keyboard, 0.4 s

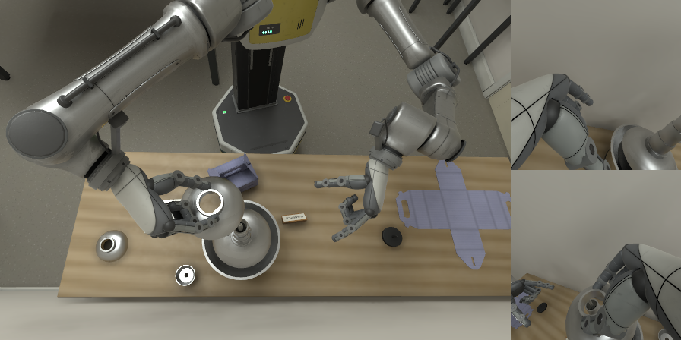R -65 459 115, 74 64 22, 24 6 -97, 27, tips 13 18 134, 16 75 136, 7 48 68, -11 46 60. L 180 582 135, -77 61 -18, -27 -6 96, 73, tips 9 10 133, 16 -112 134, 7 -47 80, -11 -44 72. Camera 845, 3 93 36, 100 -4 0

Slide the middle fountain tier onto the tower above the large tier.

R> d40 f10 s19 q1 x15
